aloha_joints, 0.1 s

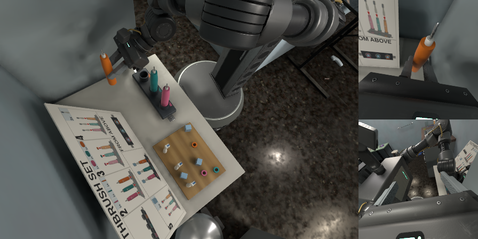R joints 94 43 -28 113 -65 53 -75, 351 -138 1288, -29 89 -35, 96 29 -5, 110. L joints 115 7 -119 111 -72 -36 18, 625 96 954, 79 3 -61, 5 -100 0, 26. Torso joints 634. Base. Camera 643 472 1500, -25 -26 -93, -90 43 12
[2.012, 0.118, -2.080, 1.946, -1.254, -0.632, 0.319, 0.24, 1.635, 0.754, -0.489, 1.979, -1.136, 0.928, -1.305, 1.00, 0.634, 0.000, 0.000, 0.000]

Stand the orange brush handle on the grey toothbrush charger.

[2.117, 0.073, -2.127, 2.162, -1.245, -0.640, 0.475, 0.00, 1.639, 0.754, -0.490, 1.976, -1.137, 0.930, -1.306, 1.00, 0.632, 0.000, 0.000, 0.000]
